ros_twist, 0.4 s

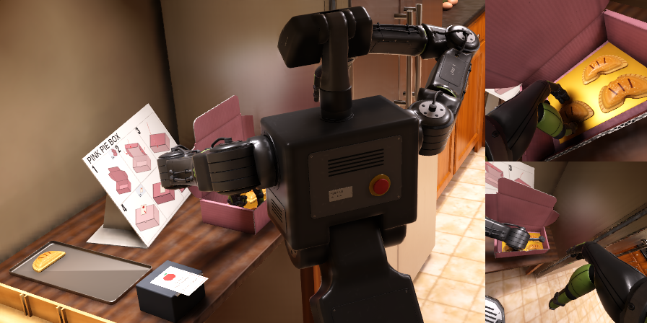R 375 -129 359, 0 0 -100, 100 0 0, 96, tips 15 -12 123, 21 106 124, 4 106 125, -13 107 122, -28 104 102. L 516 64 23, -10 -9 -99, -73 -67 13, 49, tips 15 -15 124, 23 -79 125, 6 -80 125, -10 -40 66, -22 -39 59. Base. Camera -1204 525 992, 88 -23 -41, -29 -95 -9

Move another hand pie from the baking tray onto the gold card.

right_twist: {linear: {x: 0.000, y: 0.000, z: 0.000}, angular: {x: 0.00, y: 0.00, z: 0.00}}
right_gripper: {position: 0.096}
right_thumb: {thumb_x: 0.000, thumb_y: 0.000, thumb_z: 0.000}
right_index: {index_x: 0.000, index_y: 0.000, index_z: 0.000}
right_middle: {middle_x: 0.000, middle_y: 0.000, middle_z: 0.000}
right_ring: {ring_x: 0.000, ring_y: 0.000, ring_z: 0.000}
right_little: {little_x: 0.000, little_y: 0.000, little_z: 0.000}
left_twist: {linear: {x: 0.004, y: 0.002, z: 0.001}, angular: {x: 0.00, y: 0.00, z: 0.00}}
left_gripper: {position: 0.052}
left_thumb: {thumb_x: 0.000, thumb_y: 0.000, thumb_z: 0.000}
left_index: {index_x: 0.000, index_y: 0.000, index_z: 0.000}
left_middle: {middle_x: 0.000, middle_y: 0.004, middle_z: 0.002}
left_ring: {ring_x: 0.000, ring_y: 0.000, ring_z: 0.000}
left_little: {little_x: 0.000, little_y: 0.000, little_z: 0.000}
cmd_vel: {linear: {x: 0.000, y: 0.000}, angular: {z: 0.000}}
